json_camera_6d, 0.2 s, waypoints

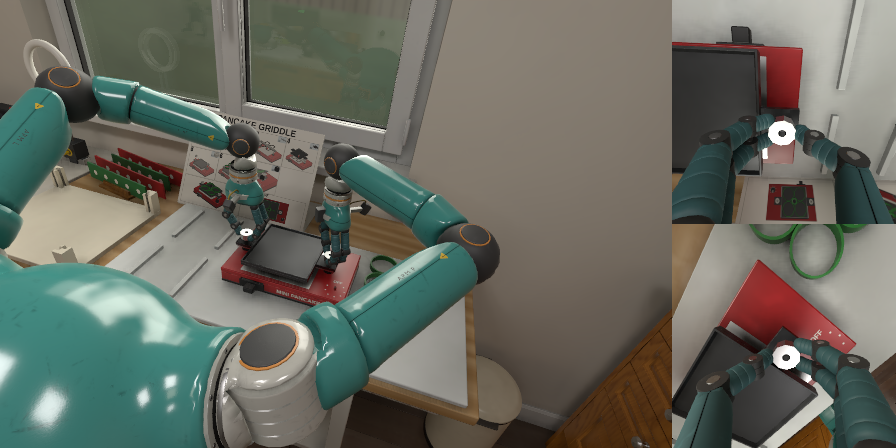R -13 70 831, -11 82 56, 42 55 -72, 20, tips 0 -19 145, 12 18 146, -12 19 146. L -221 19 867, -11 82 56, -95 -25 18, 19, tips 0 18 145, 12 -19 147, -12 -18 147. Base. Camera 636, 11 -82 -56
{"right": {"position": [-0.013, 0.070, 0.831], "rotation": [0.902, -0.155, 0.403, 0.418, 0.548, -0.724], "gripper": 0.020, "thumb": [0.000, -0.019, 0.145], "index": [0.012, 0.018, 0.146], "middle": [-0.012, 0.019, 0.146]}, "left": {"position": [-0.221, 0.019, 0.867], "rotation": [-0.286, 0.518, -0.806, -0.952, -0.250, 0.177], "gripper": 0.019, "thumb": [0.000, 0.018, 0.145], "index": [0.012, -0.019, 0.147], "middle": [-0.012, -0.018, 0.147]}, "base": [0.000, 0.000, 0.000]}

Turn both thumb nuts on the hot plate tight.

{"right": {"position": [-0.011, 0.070, 0.831], "rotation": [0.952, 0.245, -0.184, -0.288, 0.513, -0.808], "gripper": 0.005, "thumb": [0.000, 0.002, 0.136], "index": [0.012, 0.003, 0.141], "middle": [-0.012, 0.002, 0.140]}, "left": {"position": [-0.221, 0.018, 0.867], "rotation": [-0.824, 0.244, -0.512, -0.556, -0.521, 0.647], "gripper": 0.004, "thumb": [0.000, 0.003, 0.139], "index": [0.012, -0.007, 0.142], "middle": [-0.012, -0.006, 0.143]}, "base": [0.000, -0.001, 0.000]}
